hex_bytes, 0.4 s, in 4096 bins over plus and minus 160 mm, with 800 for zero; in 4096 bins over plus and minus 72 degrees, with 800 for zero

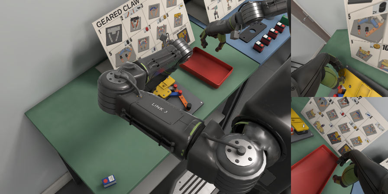R 271 839 832, 0 100 -1, -86 0 50, 36, tips 15 21 124, 23 72 126, 7 72 125, -10 40 66, -21 39 60. L 5 848 611, 0 100 -1, 96 0 28, 19, tips 15 -27 124, 24 -62 125, 6 -60 124, -10 -40 61, -21 -39 55. Base. Camera 915, 0 82 57, 100 0 0

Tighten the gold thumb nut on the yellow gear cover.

8008008008008008009FC80080080080080080080080080080080080080080080081680881A7EE7F8C2FF508037F17FE7FA81A7F38008008008027FC7D97F87F27DD800800800
